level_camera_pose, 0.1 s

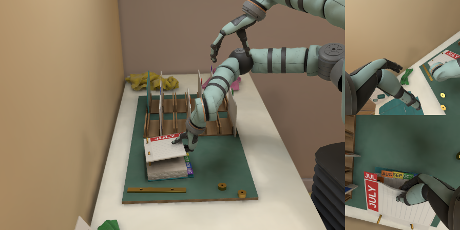R -12 712 1240, -77 41 49, 33 91 -23, 0, tips 12 36 104, 19 45 104, 6 46 106. L 148 356 1088, 0 100 0, 97 0 23, 81, tips 13 10 103, 18 -89 104, 3 -90 105. Base. Camera 800, -1 44 90, 100 3 0
R497678560423541549533591477000t500500500i500500500m500500500 L537589522500600500597500523081t500500500i500500500m500500500 B500500500

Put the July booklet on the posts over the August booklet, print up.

R497678560423540549533591477000t508535478i496482490m497477484
